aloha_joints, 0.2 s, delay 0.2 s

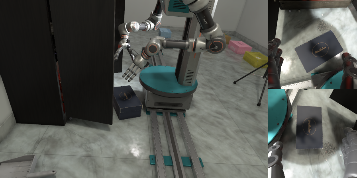R joints 6 28 -54 118 44 -71 30, 336 -30 351, -9 56 -83, 90 40 17, 126, tips 0 -75 145, 23 74 147, 0 74 147, -23 74 147. L joints -45 -3 -19 129 -10 -51 91, 286 173 355, 54 -19 -82, -19 -98 10, 126, tips 0 76 145, 23 -74 147, 0 -74 147, -23 -74 147. Torso joints 373. Base. Camera 267 1258 879, -1 -86 -51, -100 -3 7
[-0.783, -0.047, -0.324, 2.245, -0.177, -0.898, 1.593, 1.00, 0.000, 0.076, 0.145, 0.023, -0.074, 0.147, 0.000, -0.074, 0.147, -0.023, -0.074, 0.147, 0.110, 0.482, -0.949, 2.053, 0.761, -1.246, 0.524, 1.00, 0.000, -0.075, 0.145, 0.023, 0.074, 0.147, 0.000, 0.074, 0.147, -0.023, 0.074, 0.147, 0.373, 0.000, 0.000, 0.000]

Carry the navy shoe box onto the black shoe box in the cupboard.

[-0.786, -0.048, -0.328, 2.258, -0.180, -0.909, 1.593, 1.00, 0.000, 0.076, 0.145, 0.023, -0.074, 0.147, 0.000, -0.074, 0.147, -0.023, -0.074, 0.147, 0.112, 0.485, -0.948, 2.065, 0.762, -1.255, 0.532, 1.00, 0.000, -0.075, 0.145, 0.023, 0.074, 0.147, 0.000, 0.074, 0.147, -0.023, 0.074, 0.147, 0.330, 0.000, 0.000, 0.000]
